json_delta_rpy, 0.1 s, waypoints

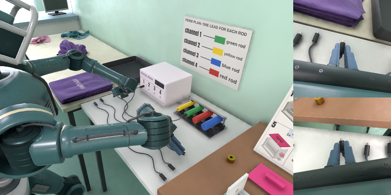R 533 -269 847, 30 -74 -60, -92 -38 1, 12. L 538 288 846, -3 80 -59, 100 3 -1, 12. Base. Camera 73 -695 1481, 48 70 -53, 82 -57 -1

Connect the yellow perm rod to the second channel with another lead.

{"right": {"position": {"x": 13.4, "y": 18.3, "z": 5.3}, "rotation": {"roll": 0.0, "pitch": 0.0, "yaw": 6.1}, "grip": 0.00}, "left": {"position": {"x": 12.9, "y": -2.5, "z": 6.1}, "rotation": {"roll": 0.0, "pitch": 0.0, "yaw": -8.5}, "grip": 0.00}, "base": {"forward": 0.6, "left": 0.0, "turn_left": 0.0}}
